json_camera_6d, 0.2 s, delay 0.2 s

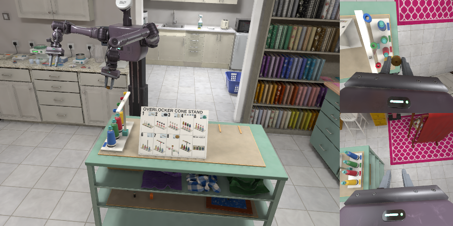R -812 -335 1734, -8 99 -13, -100 -8 5, 30. L -399 -171 1620, -24 88 42, -95 -30 10, 27. Base. Camera 1808, 4 -89 -46
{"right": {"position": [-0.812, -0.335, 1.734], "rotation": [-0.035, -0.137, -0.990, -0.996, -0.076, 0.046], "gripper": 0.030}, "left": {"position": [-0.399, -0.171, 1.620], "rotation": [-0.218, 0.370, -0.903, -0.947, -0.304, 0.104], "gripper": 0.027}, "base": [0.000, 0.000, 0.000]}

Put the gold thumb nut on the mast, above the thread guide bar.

{"right": {"position": [-0.811, -0.335, 1.734], "rotation": [-0.034, -0.136, -0.990, -0.996, -0.078, 0.045], "gripper": 0.030}, "left": {"position": [-0.315, -0.154, 1.636], "rotation": [-0.088, 0.454, -0.887, -0.995, -0.086, 0.055], "gripper": 0.021}, "base": [0.000, 0.000, 0.000]}
